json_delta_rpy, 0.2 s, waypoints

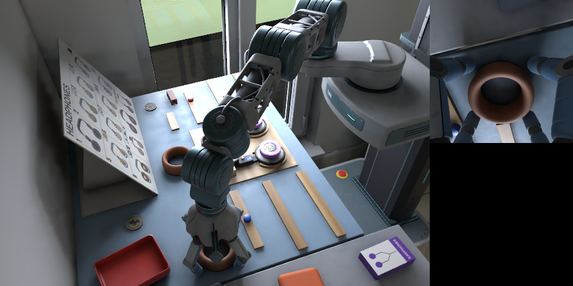R 615 288 15, -1 -1 -100, 53 -85 0, 100, tips 0 -60 157, 60 0 157, 0 60 157, -60 0 158. Camera 716 716 768, -19 -69 -70, -95 31 -5

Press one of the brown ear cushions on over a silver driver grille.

{"arm": {"position": {"x": 0.1, "y": 0.3, "z": 0.7}, "rotation": {"roll": 0.1, "pitch": -0.1, "yaw": 0.0}, "grip": 0.53, "thumb": {"thumb_x": 0.0, "thumb_y": 12.0, "thumb_z": 0.0}, "index": {"index_x": -12.0, "index_y": 0.0, "index_z": 0.0}, "middle": {"middle_x": 0.0, "middle_y": -12.0, "middle_z": 0.0}, "ring": {"ring_x": 11.0, "ring_y": 0.0, "ring_z": -1.0}}}
